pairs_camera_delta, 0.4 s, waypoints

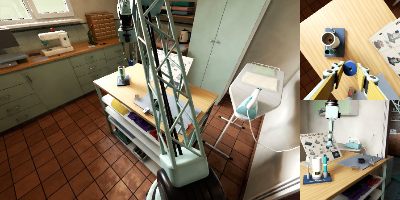R -159 -320 1020, 1 73 68, 100 -5 4, 38. Camera 642, 0 -77 -64

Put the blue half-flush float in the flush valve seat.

position x=-109 y=-61 z=+115 rotation rx=+1.3 ry=-5.0 rz=-3.0 grip=-9
